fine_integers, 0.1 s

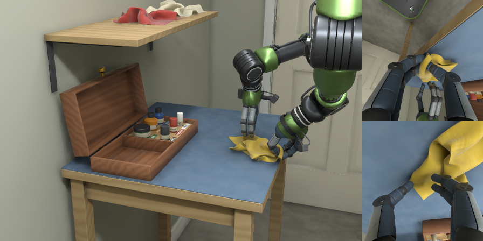R 313 -117 41, 0 2 -100, 7 100 2, 36, tips 0 -27 146, 12 26 147, -12 26 147. L 200 14 29, 25 -43 -87, 87 50 0, 0, tips 0 8 146, 12 -4 147, -12 -4 148. Base. Camera 92 1270 559, 30 -90 -33, -95 -31 0
31316,-11665,4050,-1038,-31391,-243,3579,0,-2726,14558,1152,2574,14661,-1151,2552,14671,19970,1398,2854,13348,23055,-3585,0,0,835,14584,1151,-443,14714,-1152,-439,14786,0,0,0

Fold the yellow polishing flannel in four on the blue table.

31286,-11672,2523,-1098,-31357,-282,3622,0,-2747,14511,1152,2610,14669,-1152,2588,14679,19944,1386,2859,13352,23055,-3581,0,0,-1021,13611,1151,1036,13990,-1151,1140,13968,0,0,0
